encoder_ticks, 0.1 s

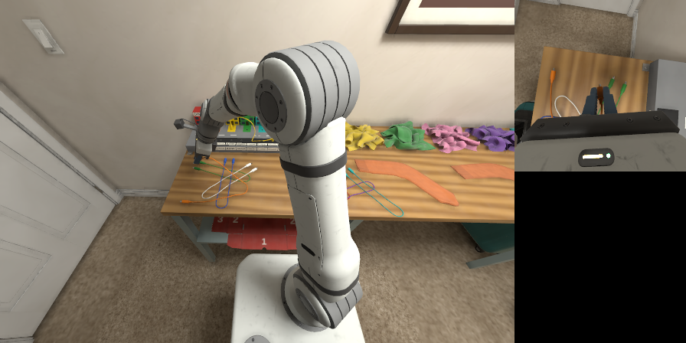R joints -35 21 104 34 43 90, 469 394 102, 0 47 -88, 98 19 10, 11. Torso joints 350. Base. Camera 1 151 578, 65 1 -76, 2 -100 0
1645,2283,3237,2434,2538,3077,11,350,0,0,2048

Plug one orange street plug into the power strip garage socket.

1625,2322,3118,2200,2636,3229,0,350,0,0,2048
